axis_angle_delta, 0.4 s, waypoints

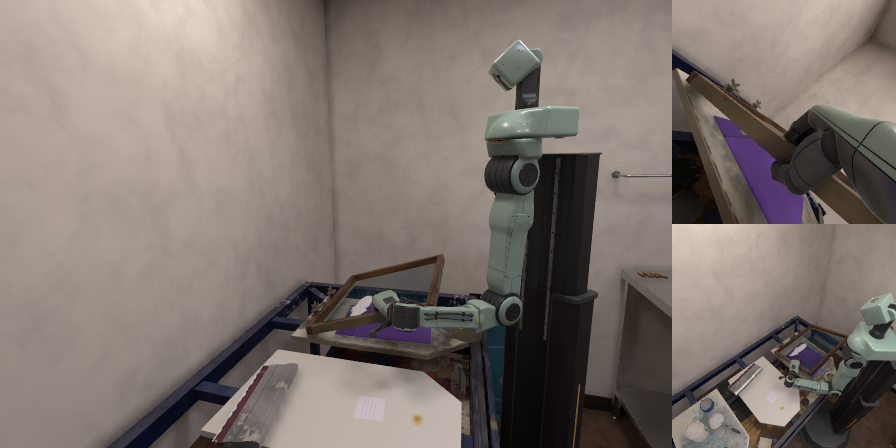R 367 -254 102, -34 -51 -79, -8 -82 56, 15, tips 24 42 145, 27 76 147, 5 78 147, -16 82 145. Camera 1007 743 671, -42 -89 -19, -90 43 -4

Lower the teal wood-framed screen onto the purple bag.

position: 0.0 1.1 -3.0; rotation: 0.23 -0.96 -0.15 5.6; gripper: 0.4; thumb: -0.4 1.8 -0.6; index: 0.0 -1.3 -0.3; middle: 0.0 -0.7 0.0; ring: 0.0 -0.5 0.0
